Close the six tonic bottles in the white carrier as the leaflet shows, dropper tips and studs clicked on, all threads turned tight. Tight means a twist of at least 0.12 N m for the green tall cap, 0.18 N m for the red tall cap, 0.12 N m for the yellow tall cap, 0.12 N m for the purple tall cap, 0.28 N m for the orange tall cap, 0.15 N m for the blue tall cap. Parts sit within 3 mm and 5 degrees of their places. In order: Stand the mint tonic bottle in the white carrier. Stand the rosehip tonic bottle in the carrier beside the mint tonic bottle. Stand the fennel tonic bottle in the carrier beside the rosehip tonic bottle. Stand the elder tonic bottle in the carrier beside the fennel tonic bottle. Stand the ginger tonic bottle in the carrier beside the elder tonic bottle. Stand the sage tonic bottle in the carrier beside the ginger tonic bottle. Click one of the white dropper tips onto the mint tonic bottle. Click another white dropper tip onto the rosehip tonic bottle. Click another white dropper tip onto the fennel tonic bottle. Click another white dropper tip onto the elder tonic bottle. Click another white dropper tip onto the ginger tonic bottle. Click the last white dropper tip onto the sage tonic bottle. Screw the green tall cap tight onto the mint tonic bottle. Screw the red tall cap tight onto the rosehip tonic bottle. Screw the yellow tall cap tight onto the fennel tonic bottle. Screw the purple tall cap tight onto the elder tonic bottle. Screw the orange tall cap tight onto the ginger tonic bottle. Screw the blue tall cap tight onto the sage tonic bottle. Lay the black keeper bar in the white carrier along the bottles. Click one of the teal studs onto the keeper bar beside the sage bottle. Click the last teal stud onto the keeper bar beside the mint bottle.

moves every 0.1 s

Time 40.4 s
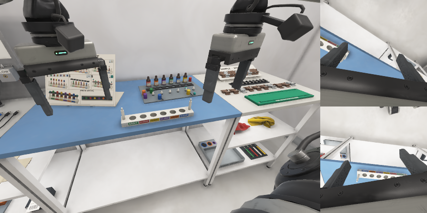C533 R541535326500600500418500443110e604495295 L456538317500600500418500443110e418501258

hold
B500500502
B500500506
B500500512
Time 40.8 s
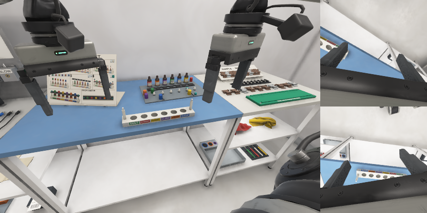C533 R541535326500600500418500443110e604495294 L456538317500600500418500443110e418501259

B500500519
B500500525
R499500500 B500500531
L499500500 B500500537
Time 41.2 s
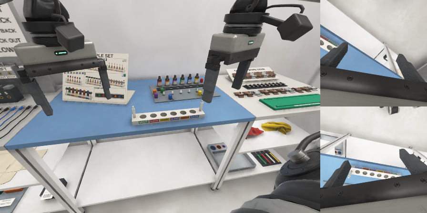C533 R540535326500600500418500443110e605495293 L456538317500600500418500443110e419501259

B500500543
B500500548
B500500552
L500500499 B500500557
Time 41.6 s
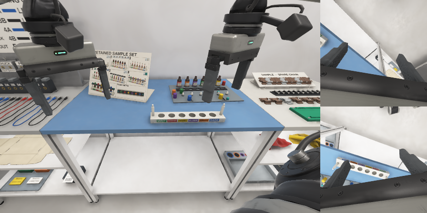C533 R540535326500600500418500443110e605495292 L456539317500600500418500443110e419501260

B500500562
R499500500 B500500566
B500500570
B500500574
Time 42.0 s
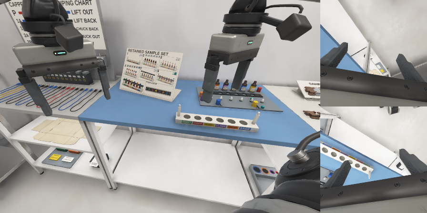C533 R540535326500600500418500443110e606495292 L456538317500600500418500443110e419501261

L499500500 B500500576
B500500578
B500500581
B500500583
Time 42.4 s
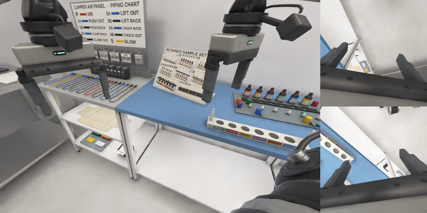C533 R540535326500600500418500443110e606495292 L456539317500600500418500443110e419501261

B500500584
B500500584
B500500585
B500500584
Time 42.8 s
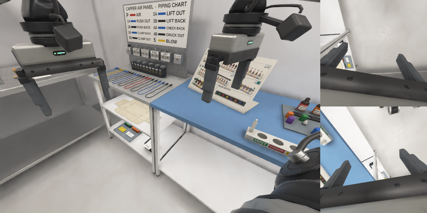C533 R540535326500600500418500443110e606495291 L456539317500600500418500443110e419501261

B500500584
B500500583
B500500581
B500500579
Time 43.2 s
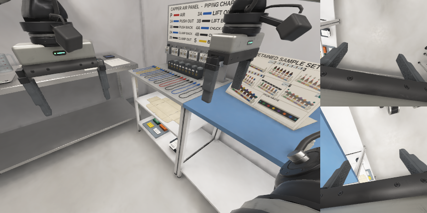C533 R540535326500600500418500443110e606495292 L456539317500600500418500443110e419501261

B500500576
B500500573
B500500570
B500500567
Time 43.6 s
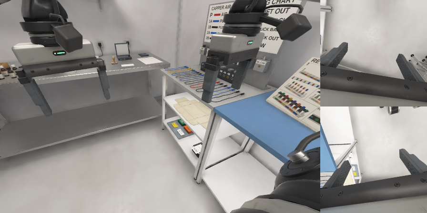C533 R540535326500600500418500443110e606495292 L456539317500600500418500443110e419501260

B500500562
B500500558
L501500500 B500500553
B500500548
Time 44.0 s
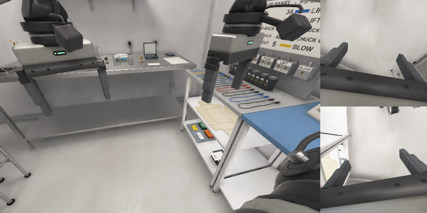C533 R540535326500600500418500443110e605495293 L456539317500600500418500443110e419501260

B500500543
R501500500 B500500537
B500500531
B500500525
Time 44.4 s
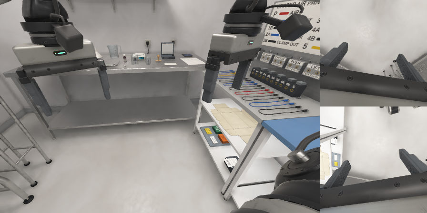C533 R540535326500600500418500443110e605495294 L456539317500600500418500443110e418501259

B500500520
L501500501 B500500513
R501500500 B500500507
B498500502
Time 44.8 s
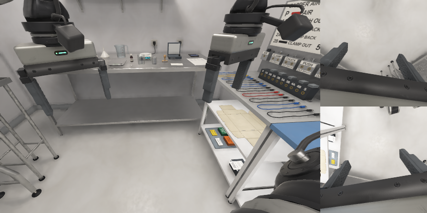C533 R541535326500600500418500443110e604495295 L456539317500600500418500443110e418501258

B492500500
B484500500
B475500500
B466500500
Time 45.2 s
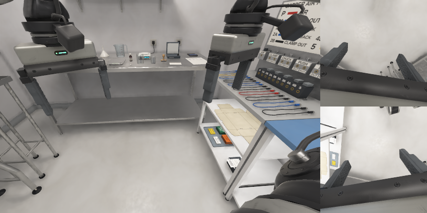C533 R541536326500600500418500443110e603495296 L456539317500600500418500443110e418501260

B459500500
B452500500
B446500500
B441500500
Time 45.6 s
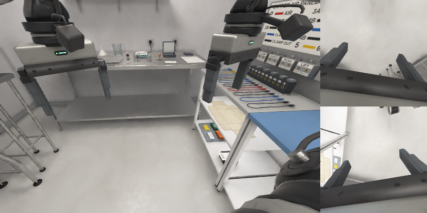C533 R541536326500600500418500443110e602495297 L456539317500600500418500443110e417501261

B437500500
B434500500
B432500500
B430500500
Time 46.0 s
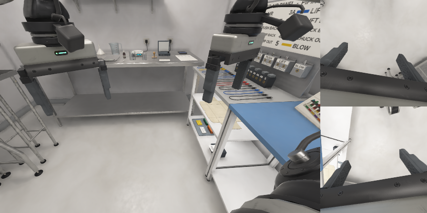C533 R541535326500600500418500443110e602495298 L456539317500600500418500443110e416501261

B430500500
B431500500
B434500500
B437500500
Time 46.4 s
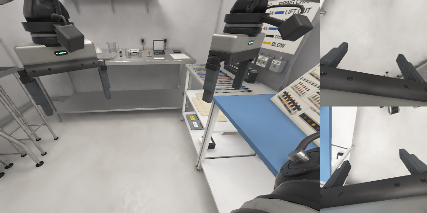C533 R541535326500600500418500443110e602495298 L456538317500600500418500443110e416501261

B441500500
B446500500
B452500500
B459500500
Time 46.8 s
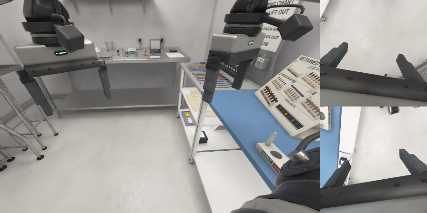C533 R541535326500600500418500443110e603495297 L456538317500600500418500443110e417501260

B467500500
B475500500
B483500500
B491500500
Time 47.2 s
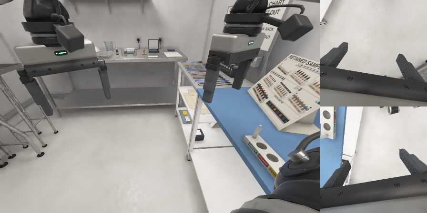C533 R541535326500600500418500443110e604495295 L456538317500600500418500443110e418501259

B498500498
B501500491
B500500480
B499500470
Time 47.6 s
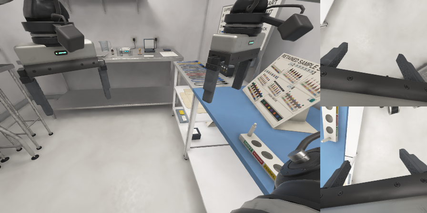C533 R541536326500600500418500443110e603495296 L456539317500600500418500443110e418501257

B499500461
R501500500 L501500500 B500500452
B500500444
B500500438
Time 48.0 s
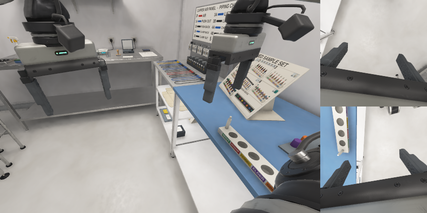C533 R541536326500600500418500443110e603496297 L456539317500600500418500443110e418501256

L501500500 B500500432
B500500427
B500500423
R501500499 B500500421
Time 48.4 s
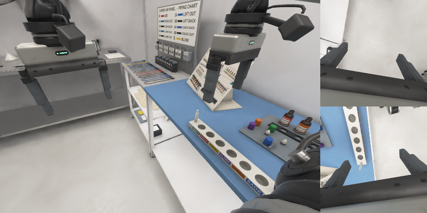C533 R541535326500600500418500443110e602496297 L457539317500600500418500443110e418501256

B500500420
B500500420
B500500422
B500500424
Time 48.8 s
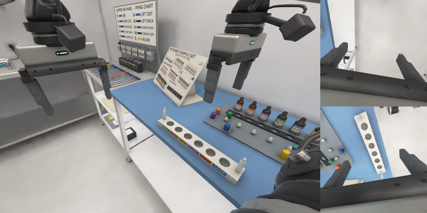C533 R541536325500600500418500443110e602496297 L457539317500600500418500443110e418501256

B500500428
B500500433
B500500440
R499500500 B500500447
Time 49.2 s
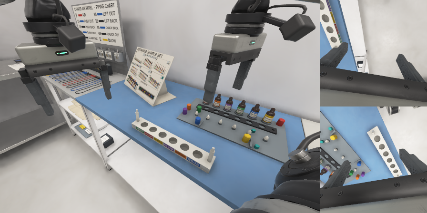C533 R541536326500600500418500443110e603496296 L456539317500600500418500443110e418501257

B500500454
B500500463
B500500472
L499500500 B500500482
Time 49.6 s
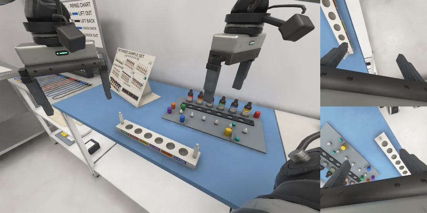C533 R541536326500600500418500443110e604496295 L456539317500600500418500443110e418501258

R499500501 B500500492
L499500499
R499499500
hold
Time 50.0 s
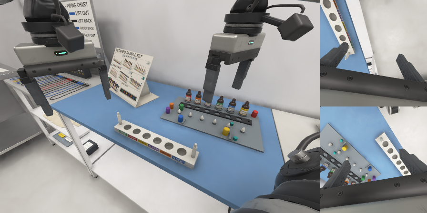C533 R541535326500600500418500443110e604495295 L456539317500600500418500443110e418501258

R500500500
hold
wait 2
R500500500500501500500
R501500502500503500500
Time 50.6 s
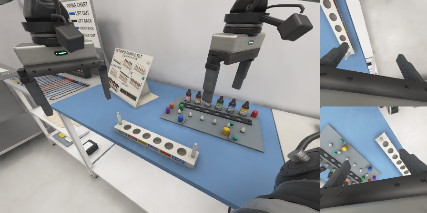C533 R541535326500600500417500444110e604495295 L456539317500600500418500443110e418501258

R503500504501506501500
R505500506501509502500
R506500507501513502500
R508500510502517503500
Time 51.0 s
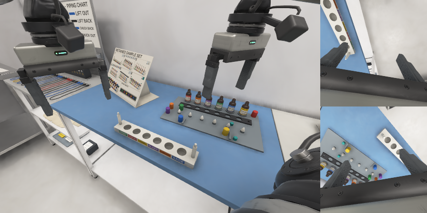C533 R543535329498600502409499459110e605497294 L456539317500600500418500443110e418501258

R510501512502520503500e507510497
R511502513502523504500e508512498
R512502515502526504500e509513497
R514503516501528505500e508514497
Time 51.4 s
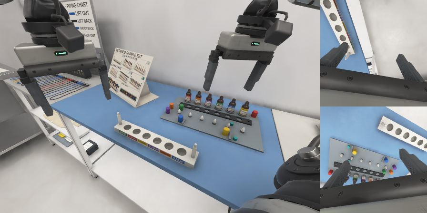C533 R548536335493600507400493494110e609502292 L456539317500600500418500443110e418501258

R515505517500531506500e508515497
R516506519500533506500e508516498
R517507519500535506500e508518499
R517509519499537507500e507519500
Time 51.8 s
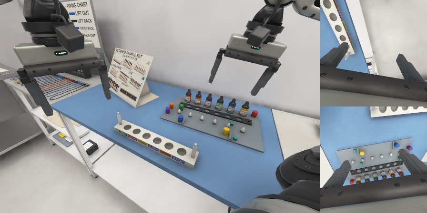C533 R555539343487599511411483543110e612509292 L456539317500600500418500443110e418501258

R516511520498538508500e506520501
R516513521497539508500e505520502
R515514521497539507500e504520503
R514515521496540507500e502520506
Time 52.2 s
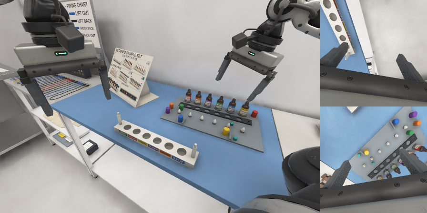C533 R562545352483597516453478586110e614517292 L456539317500600500418500443110e418501258

R512516521496541507500e501520507
R510517521496540507500e500520508
R509517521496540507500e498518510
R507517521495540506500e497515511
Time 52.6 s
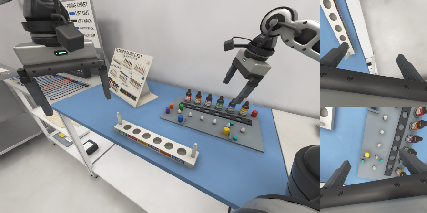C533 R566552361483597519513483598110e614526296 L456538317500600500418500443110e418501258

R506516521496539505500e496513512
R505515521497538505500e495512513
R504514521497538504500e494510513
R503512520498537504500e493508513 Le500501500
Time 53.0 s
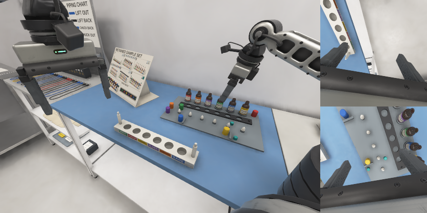C533 R568558371489597522566491575110e612530302 L456538317500600500418500443110e418500258

R503510520499535503500e494505512
R503507519501534503500e493503512 Le499500500
R504506518501533502500e494502511
R504503518503532502500e494499511
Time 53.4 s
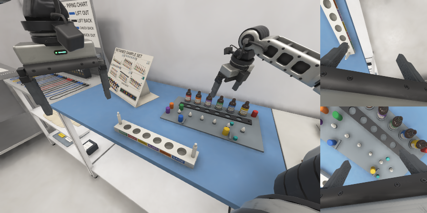C533 R570562379497596526594494533110e609532307 L456538317500600500418500443110e418501258

R504502517503530501500e494499510
R505500516504528501500
R506498514505526501500
R506497513505524501500
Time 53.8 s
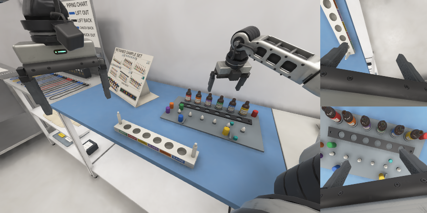C533 R572561386508595532600494492110e606532311 L456538317500600500418500443110e418501258

R506496512505521501500
R506495511505519501500e497496505
R506495509505517501500e496495503
R506496507505514501500e497498503
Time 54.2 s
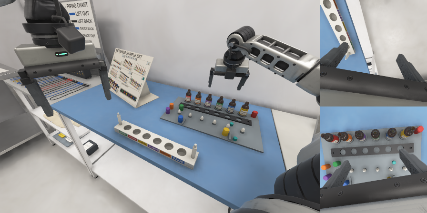C533 R575560390516592535593498464110e604531313 L456539317500600500418500443110e418501258

R505497506504511500500e497500503
R504497505503509500500e497499503
R502497504503506500500e498498502
R501498502502503500500e499499501
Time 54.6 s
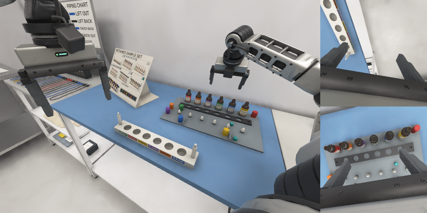C533 R576559392520591537589500453110e603531314 L456539317500600500418500443110e418501258

Re500500500
Re500500500
Re500500500
Re500500500
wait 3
L501501500500500499500
L504504501500501497500
